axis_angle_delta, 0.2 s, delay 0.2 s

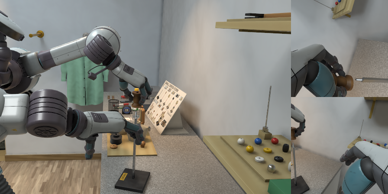R 679 -447 323, 9 52 -85, 88 35 31, 119, tips 21 -14 152, 30 130 154, 6 130 155. L 712 -103 375, 11 56 -82, -98 18 -1, 24, tips 21 -35 153, 34 -79 155, 9 -79 154. Base. Camera 804 -1164 660, -5 97 -25, 100 7 5

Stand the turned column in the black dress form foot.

right position: 0.0 0.0 0.1; rotation: 0.37 -0.93 -0.09 0.1; thumb: 0.0 0.0 0.0; index: 0.0 0.0 0.0
left position: 0.2 -1.0 -1.1; rotation: -0.15 -0.32 0.93 1.6; gripper: 0.9; thumb: 0.2 -1.6 -0.4; index: -0.2 1.0 -0.3; middle: 0.0 0.6 -0.2
base: 0.0 0.0 0.0
